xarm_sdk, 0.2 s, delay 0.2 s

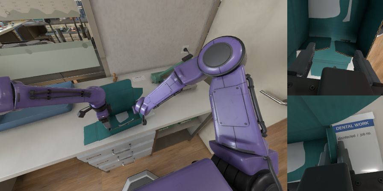R 521 -117 39, 57 3 -82, 9 -100 2, 13. L 467 84 83, -1 0 -100, -100 -6 1, 78. Base. Camera 123 -25 598, 65 -22 -72, -32 -95 0
right.set_servo_cartesian([521.4, -116.8, 39.1, 178.3, -35.0, 6.3])
right.set_gripper_position(117)
left.set_servo_cartesian([466.7, 83.9, 83.5, 179.4, 0.0, -86.6])
left.set_gripper_position(705)
base.move(0.0, 0.0, 0.0)

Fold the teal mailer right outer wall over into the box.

right.set_servo_cartesian([525.9, -116.2, 21.3, 177.7, -34.8, 6.6])
right.set_gripper_position(58)
left.set_servo_cartesian([468.2, 84.6, 73.4, 178.9, -0.1, -86.7])
left.set_gripper_position(710)
